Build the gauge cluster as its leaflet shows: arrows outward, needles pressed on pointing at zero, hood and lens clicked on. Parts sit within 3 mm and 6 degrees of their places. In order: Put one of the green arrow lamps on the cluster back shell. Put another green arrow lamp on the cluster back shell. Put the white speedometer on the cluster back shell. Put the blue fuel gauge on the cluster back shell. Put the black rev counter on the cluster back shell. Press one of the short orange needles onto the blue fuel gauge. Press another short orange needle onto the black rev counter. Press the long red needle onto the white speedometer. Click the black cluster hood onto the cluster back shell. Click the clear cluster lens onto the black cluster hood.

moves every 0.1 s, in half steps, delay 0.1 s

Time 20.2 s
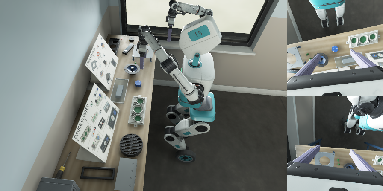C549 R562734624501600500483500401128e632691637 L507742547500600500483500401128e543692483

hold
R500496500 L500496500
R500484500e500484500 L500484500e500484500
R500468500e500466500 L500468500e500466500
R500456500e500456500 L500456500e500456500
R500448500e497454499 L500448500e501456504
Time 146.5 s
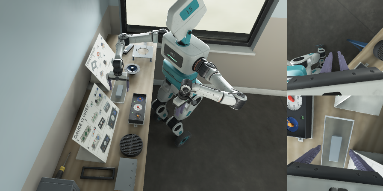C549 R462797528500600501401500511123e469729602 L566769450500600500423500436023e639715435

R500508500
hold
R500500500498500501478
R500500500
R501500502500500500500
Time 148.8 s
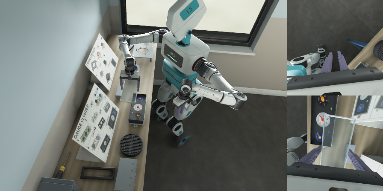C549 R485782513500600501401500511111e472723586 L566769450500600500423500436023e639715435

R540502409
R538506410
R537514414
R527524436
R517532461
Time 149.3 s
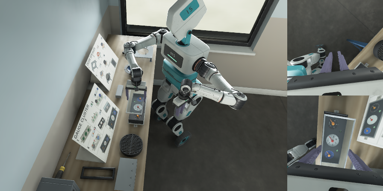C549 R496784489500600501401500511111e484723562 L566769450500600500423500436023e639715435

R505524484
hold
R500500500
hold
R500500500
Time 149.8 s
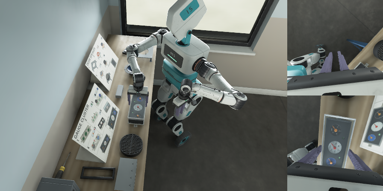C549 R498788484500600500401500511111e487725558 L566769450500600500423500436023e639715435

R500508500
R502516499
R502520499
R500518500
R500520500
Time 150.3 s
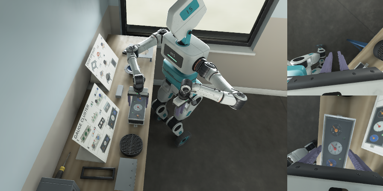C549 R499792484500600500401500511111e487726557 L566769450500600500423500436023e639715435

R498522501
R500530500
R500538500
R500544500
R500542500
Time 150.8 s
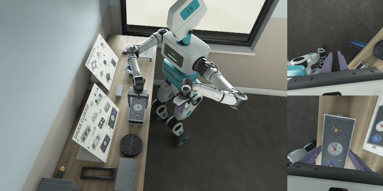C549 R499794484500600500401500511111e487728557 L567768450500600499423499436023e639715435

R500518500
R497504497
hold
hold
hold
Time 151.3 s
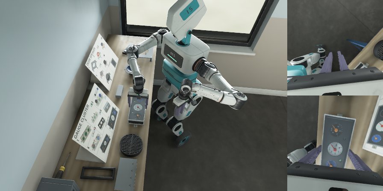C549 R499794484500600500401500511111e487728558 L567769450500600500423500436023e639715435

hold
R497498497
R499494496
R499492496
hold
hold
R499494496500500500512
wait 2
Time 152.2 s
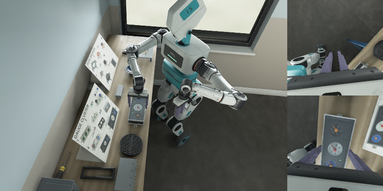C549 R499794484500600500401500511111e487728558 L566769450500600500423500436023e639715435

hold
R500498500
hold
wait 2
R500476500
R498450507
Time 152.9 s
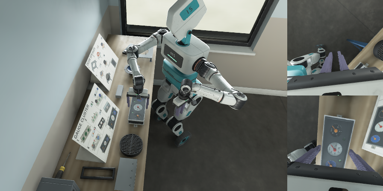C549 R498794483500600500401500511123e487727557 L566769450500600500423500436023e639715435

R494434525
R488430548
R485430562
R485434568
R483440571
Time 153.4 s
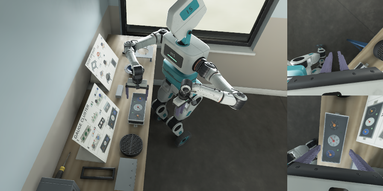C549 R496777492500600499401500511123e481719565 L566769450500600500423500436023e639715435

R483444571e473458564
R486454561e480458555
R490466547
R495484525
hold
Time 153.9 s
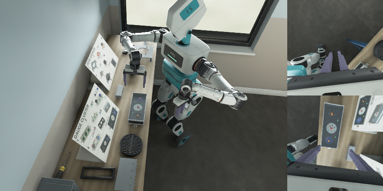C549 R492764508500600499401500511123e475711580 L566769450500600500423500436023e639715435

R500500500
hold
hold
hold
hold
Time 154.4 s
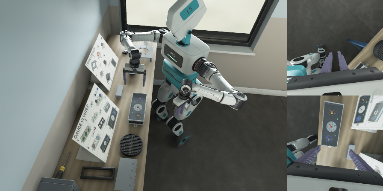C549 R492762510500600500401500511123e474710581 L566769450500600500423500436023e639715435

hold
hold
hold
hold
hold
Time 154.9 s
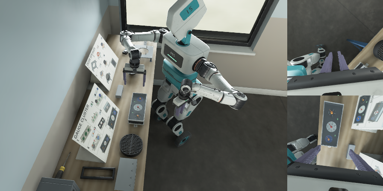C549 R492762510500600500401500511123e474710581 L566769450500600500423500436023e639715435

done
